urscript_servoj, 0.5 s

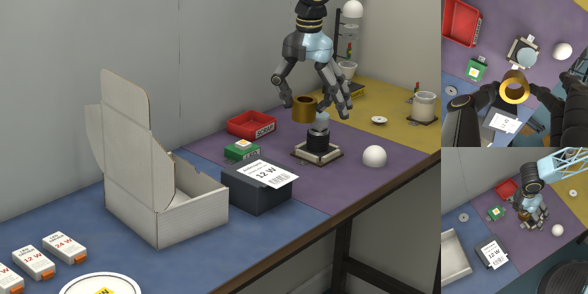R joints 63 33 76 124 -41 55 -144, 556 -16 164, -1 0 -100, -100 -2 1, 52, tips 0 -39 176, 30 97 175, 0 37 178, -30 99 175. Torso joints 478. Camera 198 1558 820, 30 -85 -44, -94 -34 1
servoj([1.0965, 0.5841, 1.3308, 2.1654, -0.7103, 0.9650, -2.5075])
rq_move(168)
set_thumb([0.000, -0.039, 0.176])
set_index([0.030, 0.097, 0.175])
set_middle([0.000, 0.037, 0.178])
set_ring([-0.030, 0.099, 0.175])
set_torso([0.478])

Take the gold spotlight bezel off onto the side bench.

servoj([0.8073, 0.6719, 1.0834, 2.1662, -0.8378, 0.8196, -1.8461])
rq_move(193)
set_thumb([0.000, -0.032, 0.175])
set_index([0.030, 0.095, 0.176])
set_middle([0.000, 0.027, 0.176])
set_ring([-0.030, 0.099, 0.174])
